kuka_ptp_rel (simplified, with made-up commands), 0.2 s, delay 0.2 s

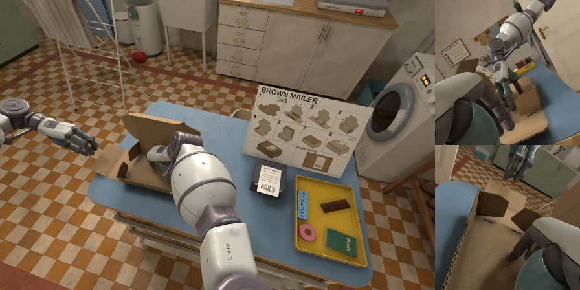R joints 71 21 -81 58 98 -49 -53, 786 -5 21, 0 0 -100, 25 97 0, 65, tips 21 -1 153, 21 116 154, 8 54 93. L joints 55 36 -43 47 122 -79 -94, 751 292 75, 3 -49 -87, -15 86 -49, 21, tips 22 -37 153, 30 -78 154, 6 -79 155. Torso joints 559. Base. Camera 443 -297 730, 60 14 -79, 28 -96 5

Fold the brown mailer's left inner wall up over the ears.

R: GRIP(67.3)
L: PTP_REL {A1 0.25, A2 -0.25, A3 -0.05, A4 -0.62, A5 -0.19, A6 -0.66, A7 -1.09}
L: GRIP(24.0)
